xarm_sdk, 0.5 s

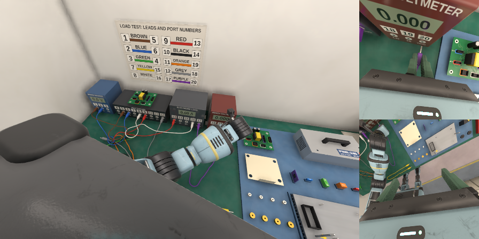R 377 -210 494, 0 0 -100, 0 -100 0, 110. L 604 22 49, 51 14 -85, 26 -97 -1, 11. Base. Head 28 47. Camera 117 37 617, 60 31 -73, 46 -89 0
right.set_servo_cartesian([377.4, -210.3, 493.6, 179.9, -0.1, 0.1])
right.set_gripper_position(850)
left.set_servo_cartesian([604.4, 22.2, 49.0, -179.6, -31.9, 14.9])
left.set_gripper_position(84)
base.move(0.0, 0.0, 0.0)
head.move(27.5, 47.1)

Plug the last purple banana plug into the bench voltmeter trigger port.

left.set_servo_cartesian([624.1, 27.2, 49.7, -179.6, -31.9, 15.4])
left.set_gripper_position(0)
